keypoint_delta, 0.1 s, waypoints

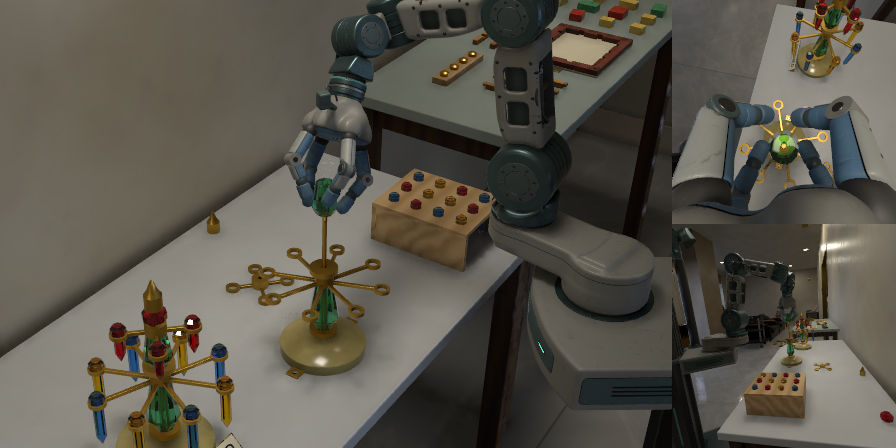R -8 828 1401, -22 79 -57, -45 43 78, 49, tips 0 -29 154, 24 0 153, 0 39 157, -40 0 157. Base. Camera 1142, 1 53 85, 100 -2 0

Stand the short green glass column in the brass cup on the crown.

R501525500491507511504494489t500500500i500500500m500486496r514500496
